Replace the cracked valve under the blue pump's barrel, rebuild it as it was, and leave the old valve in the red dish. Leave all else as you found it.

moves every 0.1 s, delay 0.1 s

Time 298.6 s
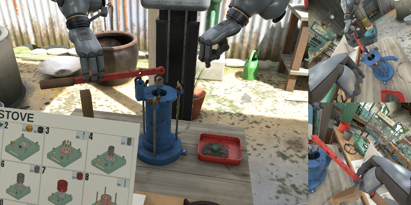C530 R459587436501600500542499409006t517536622i525560624m506557624r487554621e405540537 L544584447500600500595500532000t523457581i524452624m506456575r487460567e622486501

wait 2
R500499500501499501500
R500500499501498501500
R500500499501498500500
R500500499502498501500
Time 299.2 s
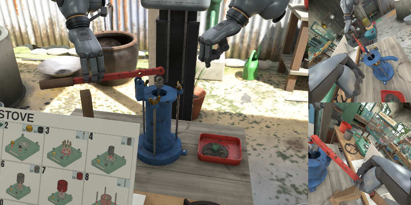C530 R459587435500600501544501410006t517536622i525560624m506557624r487554621e405540536 L544584447500600500595500532000t523457581i524452624m506456575r487460567e622486501

R500499499502497501500
R500499499502497501500
R500499499501498501500
R500499499501498500500
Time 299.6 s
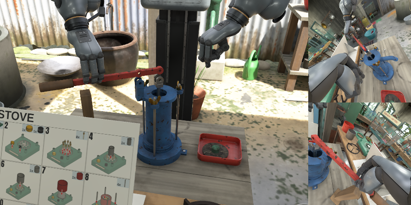C530 R459588435499600504547504412006t517536622i525560624m506557624r487554621e406540534 L544584447500600500595500532000t523457581i524452624m506456575r487460567e622486501

R500500500
R500499500
R500499500500500501500
R500498500
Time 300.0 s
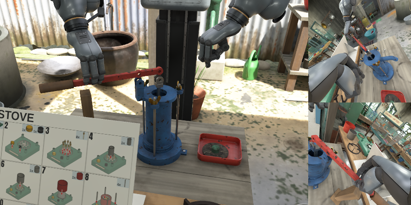C530 R459588435499600505549505413006t517536622i525560624m506557624r487554621e407540534 L544584447500600500595500532000t523457581i524452624m506456575r487460567e622486501

Rt502530486r501493496
hold
hold
R500498501499500500500
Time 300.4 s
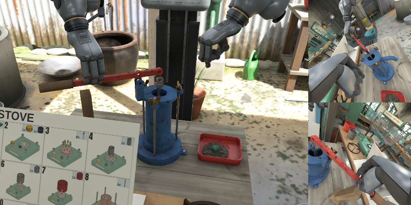C530 R459588434498600505549505413006t517536622i525560624m506557624r487554621e407540533 L544584447500600500595500532000t523457581i524452624m506456575r487460567e622486501

R500499501498500499500
R500500500498500499500
R500501500
R500501501
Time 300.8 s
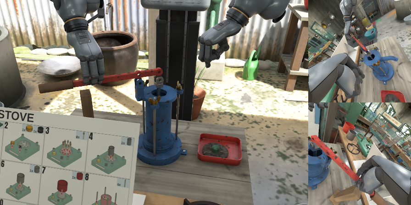C530 R459589434499600502549503413006t517536622i525560624m506557624r487554621e406540534 L544584447500600500595500532000t523457581i524452624m506456575r487460567e622486501

R500502501
R501502500
R501502500
hold
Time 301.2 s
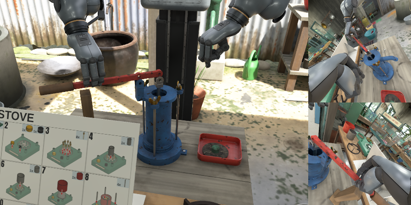C530 R459590434499600503549503413006t517536622i525560624m506557624r487554621e406541534 L544584447500600500595500532000t523457581i524452624m506456575r487460567e622486501

R500499501
hold
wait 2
R500501500
R500504500
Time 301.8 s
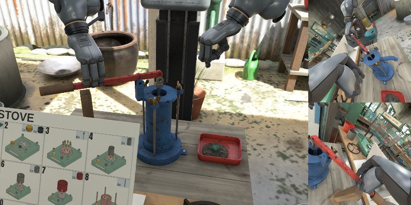C530 R459591434499600503549503413006t517536622i525560624m506557624r487554621e406541534 L544584447500600500595500532000t523457581i524452624m506456575r487460567e622486501

R500505501
R500505501
R500505501
R501505501
